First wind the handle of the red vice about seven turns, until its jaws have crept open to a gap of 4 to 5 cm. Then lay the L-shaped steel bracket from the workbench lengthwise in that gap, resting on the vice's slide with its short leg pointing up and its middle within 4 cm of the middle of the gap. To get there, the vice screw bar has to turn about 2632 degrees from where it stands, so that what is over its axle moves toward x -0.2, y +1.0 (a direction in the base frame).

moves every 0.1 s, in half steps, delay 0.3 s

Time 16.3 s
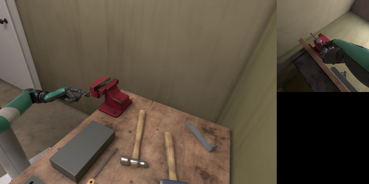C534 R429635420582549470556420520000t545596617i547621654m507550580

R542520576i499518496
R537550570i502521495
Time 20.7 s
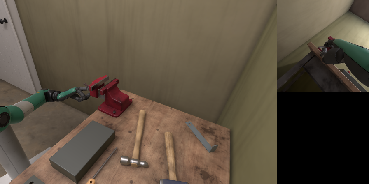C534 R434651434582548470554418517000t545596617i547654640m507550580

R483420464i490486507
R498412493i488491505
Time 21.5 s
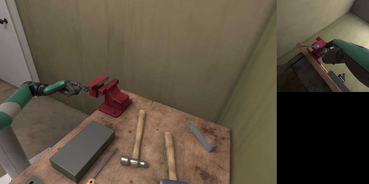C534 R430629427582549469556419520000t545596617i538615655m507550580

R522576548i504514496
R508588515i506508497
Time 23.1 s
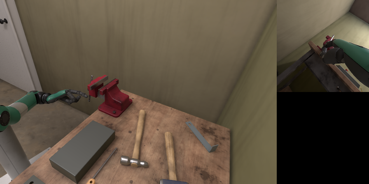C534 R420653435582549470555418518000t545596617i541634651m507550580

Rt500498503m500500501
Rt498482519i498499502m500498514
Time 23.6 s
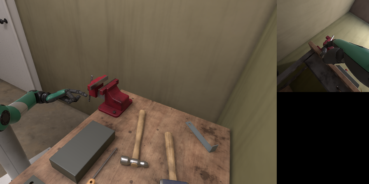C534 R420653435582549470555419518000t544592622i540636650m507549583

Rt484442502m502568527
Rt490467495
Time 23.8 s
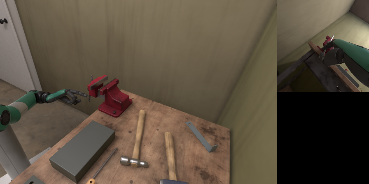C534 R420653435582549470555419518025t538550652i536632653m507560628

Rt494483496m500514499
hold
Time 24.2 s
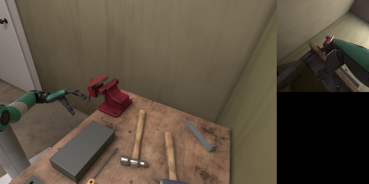C534 R420653435582549470555419518119t522490653i534630654m509628655

R495446503504502501500t500514501i500487501m500488500
R493418505506504502500t500515501i500487500m500488500
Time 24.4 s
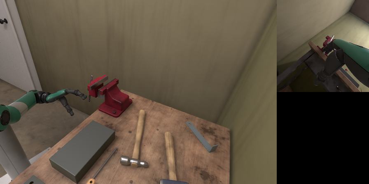C534 R420653435582549470555419518119t522487652i534630654m509630654

R492400506506506502500t499512500i500490500m500488500
R490394505507506501500t499512500i500489500m500488500
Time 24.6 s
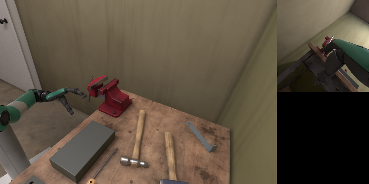C534 R420648436581550470556419516108t522494653i534622655m509624655

R490392505507506501500t500513500i500488500m500488500
R490392505506506500500t500513500i500489500m500488500
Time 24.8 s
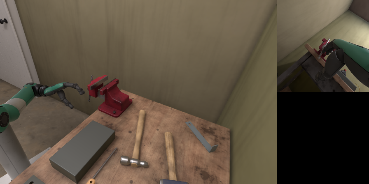C534 R419637436580552469558419513093t522502653i534614655m509617654

R492394503507506498500t500510500i500489500m500488500
R496394502508506499500t500509500i500488500m500488500
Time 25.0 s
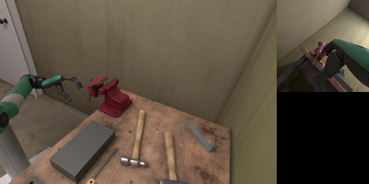C534 R418625437579554470559420510078t521510653i534607655m509609654

R506394500509508502500t500508500i500488500m500488500
R529402488511510502500t500508500i500488500m500488500
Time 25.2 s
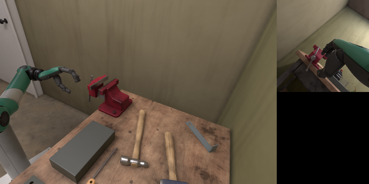C534 R416613437578555469559420506064t521517653i534601655m509602655

R554418475514510502500t500509500i500494500m500495500
R575444462514512502500t500502500i500496500m500495500
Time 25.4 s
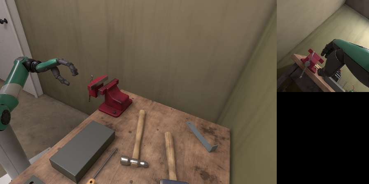C534 R417601437576557469561420502051t521522653i534593655m509594655

R589470455516512503500t500503500m500497500
R597488452517512502500i500498500m500498500
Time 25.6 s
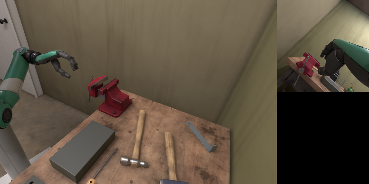C534 R422592435574560470562422495040t521527653i534587655m509588655

R597498452516510500500t501508499i500495499m500496499
R597502452514510502500t500502500i500499500m500499500
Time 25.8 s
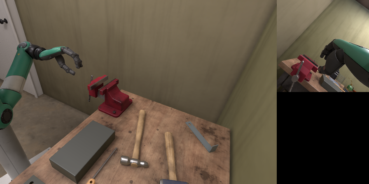C534 R432589430571564470563424487038t521528653i534586655m509587655

R597502452514510502500i500501500
R597504452514510502500m500501500
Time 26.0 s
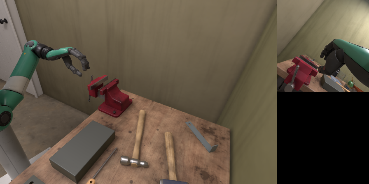C534 R443589425569566471563425480034t521530653i534584655m509585654

R597504452514510502500m500501500
R599502451516510503500
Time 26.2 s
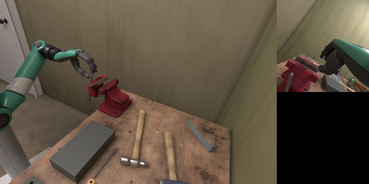C534 R453589419567569472564428473032t522532653i534584655m509584654

R599502451516510503500
R597502452514510502500
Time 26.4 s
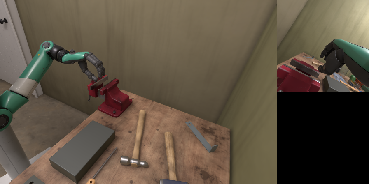C534 R464590414564572473564430466034t521531653i534585655m509585654

R597502452514510502500
R599504451514510502500
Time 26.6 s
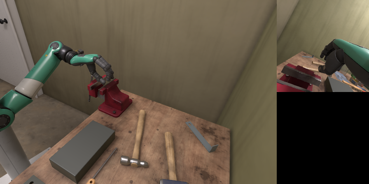C534 R475590408562575475563434460034t521531653i534585655m509585654

R599504451516510500500
R599502451516510503500
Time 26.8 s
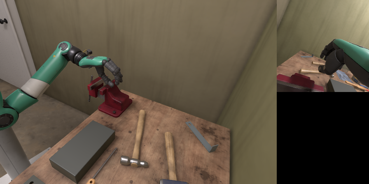C534 R485590403560577477563437454034t521531653i534585655m509585654

R599502451516510503500
R599502451514512502500
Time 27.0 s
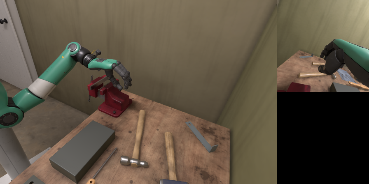C534 R496591398558579479561441448034t521531653i534585655m509585654

R599504451514512502500
R600504452516510503500
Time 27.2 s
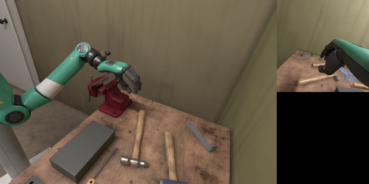C534 R507591392556581482560446442034t521531653i534585655m509585654

R599504451516510503500
R597502449516510503500
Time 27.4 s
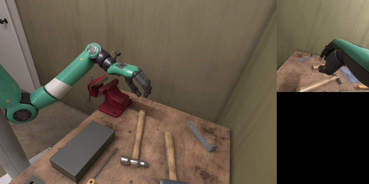C534 R518592387554583484558450436034t521531653i534585655m509585654

R599502451516510503500
R599504451516510503500
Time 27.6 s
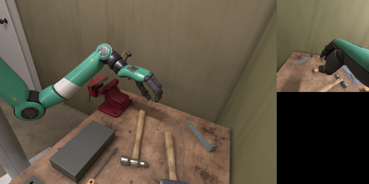C534 R528592382552585487557455431034t521531653i534585655m509585654

R600506449516510503500
R597508449516512503500
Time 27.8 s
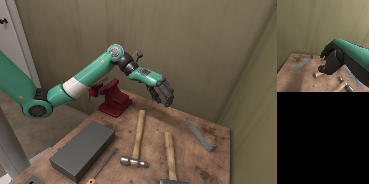C534 R539592377550586490555460426034t521531653i534585655m509585654

R596514451516512503500
R592522452517512504500
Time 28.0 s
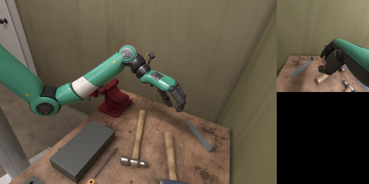C534 R550593371548588493552465422034t521531653i534585655m509585654

R586532453517514504500
R579542458520514504500
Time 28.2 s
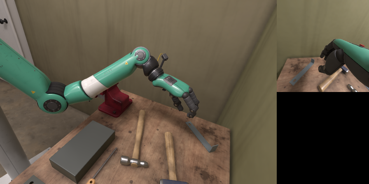C534 R560595366546589496549471418034t521531653i534585655m509585654

R573552462522514506500
R567560463520514504500
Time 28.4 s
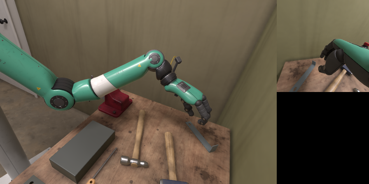C534 R570598361544590500545478414034t521531653i534585655m509585654

R561562466520514504500
R549554471519512503500
